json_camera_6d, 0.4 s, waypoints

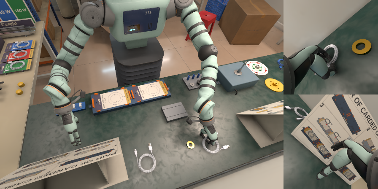R -275 161 636, -2 59 81, 29 78 -56, 81, tips 13 -10 103, 18 89 104, 3 90 105. L 319 227 742, -2 60 80, -60 -65 47, 2, tips 15 -28 90, 16 -47 91, 5 -37 58. Base. Camera 723, 2 -59 -81
{"right": {"position": [-0.275, 0.161, 0.636], "rotation": [0.958, -0.219, 0.184, 0.285, 0.776, -0.562], "gripper": 0.081, "thumb": [0.013, -0.010, 0.103], "index": [0.018, 0.089, 0.104], "middle": [0.003, 0.090, 0.105]}, "left": {"position": [0.319, 0.227, 0.742], "rotation": [-0.799, 0.474, -0.370, -0.601, -0.648, 0.467], "gripper": 0.002, "thumb": [0.015, -0.028, 0.090], "index": [0.016, -0.047, 0.091], "middle": [0.005, -0.037, 0.058]}, "base": [0.000, 0.000, 0.000]}

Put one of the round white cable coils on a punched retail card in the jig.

{"right": {"position": [-0.275, 0.162, 0.636], "rotation": [0.958, -0.219, 0.184, 0.285, 0.776, -0.562], "gripper": 0.081, "thumb": [0.013, -0.010, 0.103], "index": [0.018, 0.089, 0.104], "middle": [0.003, 0.090, 0.105]}, "left": {"position": [0.313, 0.211, 0.752], "rotation": [-0.799, 0.474, -0.369, -0.600, -0.650, 0.465], "gripper": 0.000, "thumb": [0.015, -0.033, 0.088], "index": [0.017, -0.041, 0.089], "middle": [0.005, -0.037, 0.055]}, "base": [0.000, 0.000, 0.000]}
